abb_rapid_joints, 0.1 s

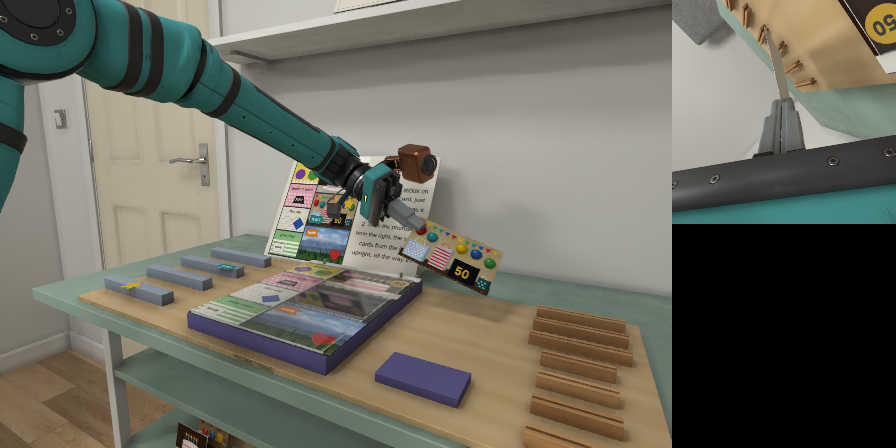R joints 19 19 91 -60 86 46, 704 -422 152, -38 -79 -48, 57 21 -79, 0. Camera -8 -464 288, 95 26 -19, 26 -97 0
MoveAbsJ [18.7,18.8,91.1,-60.4,86.5,46.2], vmax, fine, tool0;
g_MoveTo 0.0;

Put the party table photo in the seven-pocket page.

MoveAbsJ [15.9,16.3,94.3,-56.6,90.5,35.7], vmax, fine, tool0;
